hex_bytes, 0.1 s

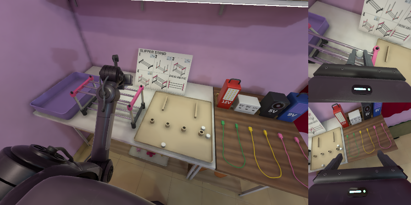R 468 319 86, 20 73 65, 89 15 -44, 110. L -158 411 554, 1 71 71, 100 0 -2, 22. Base. Head 26 45. Camera 663, 0 71 70, 100 0 0

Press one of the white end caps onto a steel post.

8008008008008008000008766F7865800800800FF9800800800800800
